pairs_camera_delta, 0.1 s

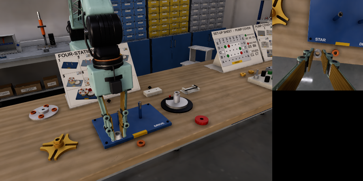R -66 142 662, 7 91 41, 91 -22 34, 27. Camera 494, -6 -90 -43

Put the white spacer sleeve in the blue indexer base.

position x=-4 y=-46 z=+32 rotation rx=+1.4 ry=-0.3 rz=+0.3 grip=-11
